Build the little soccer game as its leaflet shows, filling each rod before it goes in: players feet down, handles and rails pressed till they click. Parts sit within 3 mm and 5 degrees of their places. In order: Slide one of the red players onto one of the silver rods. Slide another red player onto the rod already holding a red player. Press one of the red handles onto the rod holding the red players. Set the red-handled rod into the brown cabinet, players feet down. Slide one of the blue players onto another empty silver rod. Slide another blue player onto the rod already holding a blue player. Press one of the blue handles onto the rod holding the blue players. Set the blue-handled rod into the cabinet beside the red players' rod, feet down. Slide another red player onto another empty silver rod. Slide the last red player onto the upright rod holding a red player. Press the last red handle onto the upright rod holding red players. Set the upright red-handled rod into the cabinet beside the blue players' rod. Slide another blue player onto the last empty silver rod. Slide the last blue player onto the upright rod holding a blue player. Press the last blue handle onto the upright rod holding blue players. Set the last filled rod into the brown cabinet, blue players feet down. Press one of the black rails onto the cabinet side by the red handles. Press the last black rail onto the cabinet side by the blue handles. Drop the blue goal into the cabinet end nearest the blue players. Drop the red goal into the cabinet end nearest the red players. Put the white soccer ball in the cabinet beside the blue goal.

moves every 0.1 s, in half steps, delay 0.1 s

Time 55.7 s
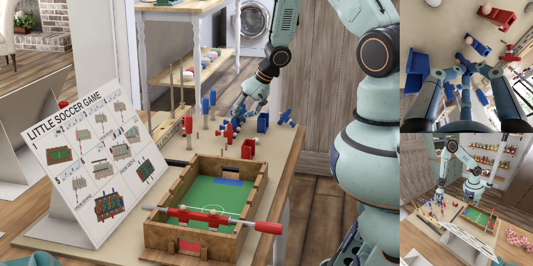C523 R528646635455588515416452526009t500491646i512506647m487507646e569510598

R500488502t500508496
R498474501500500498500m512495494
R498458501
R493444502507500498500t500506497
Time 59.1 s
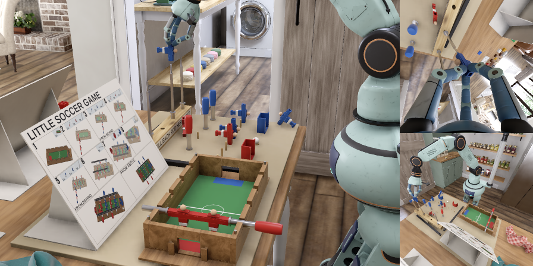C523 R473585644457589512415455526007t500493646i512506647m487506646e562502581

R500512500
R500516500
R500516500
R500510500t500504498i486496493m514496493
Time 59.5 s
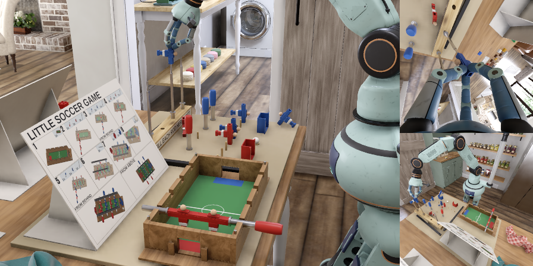C523 R473587644456589512415454526007t500493646i512506647m487506646e561503582

hold
hold
R500508500
R500518500
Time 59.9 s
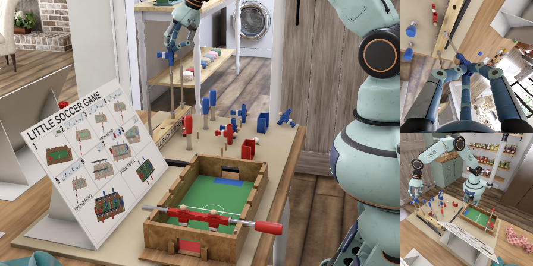C523 R473589644456589512415454526007t500493646i512506647m487506646e561503582

R500534500500500498500
R498548500
R498560500i486495492
R500568500
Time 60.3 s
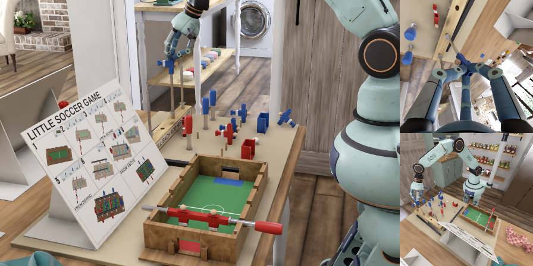C523 R472599644457589512414455526007t500493646i512506647m487506646e558507584

R500572500
R500576500
R500580500
R500578502t500503498
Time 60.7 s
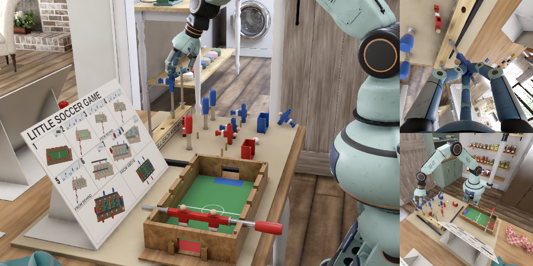C523 R472616645457589512414455526007t500493646i512506646m487506646e554513588

R500568502
R500558500
R500538498i486496493
R500520500t500503499i489497495m511497495
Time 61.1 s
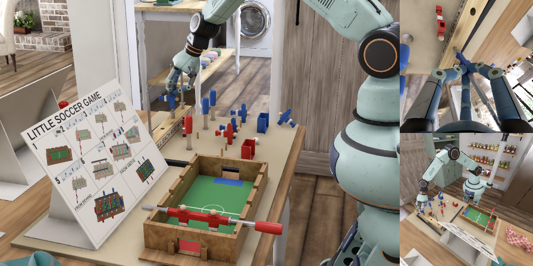C523 R472628645457589512415455526007t500492646i512505646m487506646e551520591

Rt500501500i496499499m504499499
Rt500499500i501501500m499501500
Rt500497500i503502500m497502500
Rt500495499i504502499m496502499
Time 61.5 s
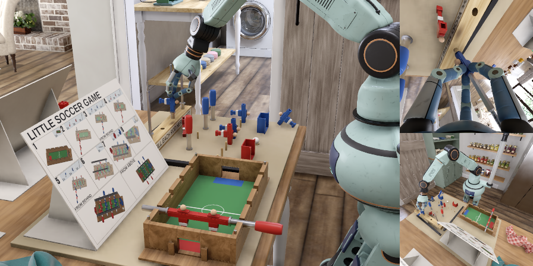C523 R472629645457589512415455526011t500491646i514507647m485507647e551520591

Rt500485500i511507499m489507499
Ri508505500m492506500
Rt500490501i505504500m496503501
hold
